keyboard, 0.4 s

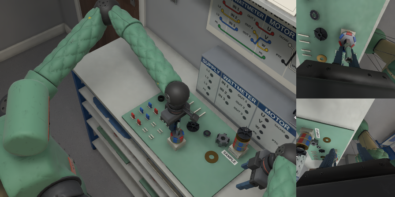R 310 1035 493, -42 89 17, -38 0 -93, 68. L 100 1131 757, 0 100 0, -79 0 -62, 18. Camera 1246, 0 78 62, 100 0 0

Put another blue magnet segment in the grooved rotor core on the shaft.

L> f8 x2
